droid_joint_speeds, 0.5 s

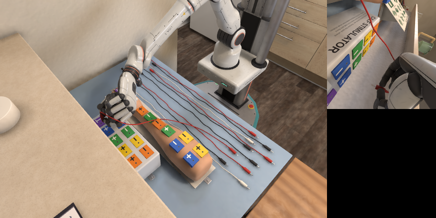R joints 5 26 93 102 42 143, 890 39 215, 95 -16 -25, 17 99 1, 0, tips 25 52 154, 26 79 157, 9 62 100, -14 58 89, -30 56 80. Torso joints 362. Base. Camera 1013 553 860, -39 -48 -79, -74 67 -3

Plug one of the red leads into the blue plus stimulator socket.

[0.01, 0.07, 0.05, 0.11, 0.07, -0.17, 1.00, 0.000, 0.000, 0.000, 0.000, 0.000, 0.000, 0.000, 0.000, 0.000, 0.000, 0.000, 0.000, 0.000, 0.000, 0.000, 0.000, 0.000, 0.000, 0.000]
